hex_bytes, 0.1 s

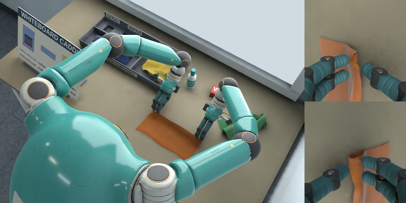R 237 1231 607, -36 79 -50, -48 -61 -63, 16, tips 0 -17 146, 12 16 146, -12 16 147. L 62 1231 736, -37 79 -49, 49 61 62, 16, tips 0 17 145, 12 -16 147, -12 -16 146. Base. Camera 1264, 2 85 53, 100 -3 0

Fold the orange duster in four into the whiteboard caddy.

80982B7B18987EE7F8DF08008008008008008008008008007ED7DA7A97737FB84FDE9800800800800800800800800800800800800
